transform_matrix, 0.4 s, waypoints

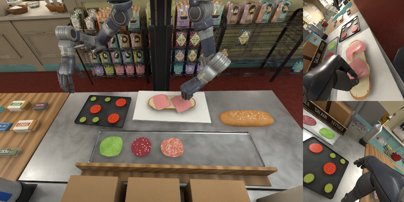R 399 -434 156, 0 0 -100, 100 -9 0, 96, tips 15 -12 123, 21 106 124, 4 106 125, -13 107 122, -28 104 102. L 416 136 61, 0 0 -100, -25 97 0, 0, tips 15 -36 125, 17 -50 125, 6 -45 63, -10 -43 56, -22 -42 51. Base. Camera 941 6 617, -67 -7 -74, -5 100 -5
right matrix: 0.088 0.996 0.000 0.399 0.996 -0.088 0.002 -0.434 0.002 0.000 -1.000 0.156; gripper: 0.096; thumb: 0.015 -0.012 0.123; index: 0.021 0.106 0.124; middle: 0.004 0.106 0.125; ring: -0.013 0.107 0.122; little: -0.028 0.104 0.102
left matrix: -0.968 -0.252 -0.001 0.416 -0.252 0.968 -0.005 0.136 0.002 -0.004 -1.000 0.061; gripper: 0.000; thumb: 0.015 -0.036 0.125; index: 0.017 -0.050 0.125; middle: 0.006 -0.045 0.063; ring: -0.010 -0.043 0.056; little: -0.022 -0.042 0.051
base: 0.000 0.000 0.000

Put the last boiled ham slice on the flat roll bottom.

right matrix: 0.088 0.996 0.000 0.400 0.996 -0.088 0.002 -0.434 0.002 0.000 -1.000 0.156
left matrix: -0.968 -0.252 -0.002 0.418 -0.252 0.968 -0.003 0.129 0.002 -0.002 -1.000 0.055; thumb: 0.016 -0.049 0.121; index: 0.019 -0.039 0.121
